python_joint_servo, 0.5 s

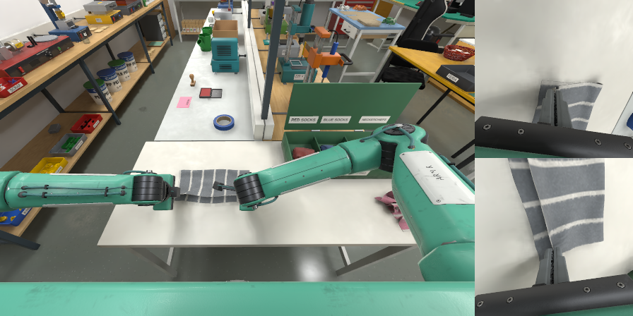R joints 78 22 -109 120 -138 83 17, 477 -30 34, 45 1 -89, 89 0 45, 2. L joints 75 57 -108 130 35 -69 -2, 478 233 33, 45 -1 -89, 89 1 45, 2. Torso joints 694. Base. Head 0 49. Camera 134 1 632, 66 0 -75, 0 -100 0
right.servo_j([1.359, 0.390, -1.900, 2.094, -2.417, 1.440, 0.303])
right.gripper.move(0.002)
left.servo_j([1.307, 0.994, -1.877, 2.272, 0.615, -1.212, -0.033])
left.gripper.move(0.002)
torso.move(0.694)
base.move(0.000, 0.000, 0.000)
head.move(-0.001, 0.849)

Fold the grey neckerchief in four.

right.servo_j([1.336, 0.383, -1.924, 2.115, -2.479, 1.466, 0.345])
right.gripper.move(0.005)
left.servo_j([1.272, 1.005, -1.889, 2.292, 0.533, -1.214, 0.003])
left.gripper.move(0.000)
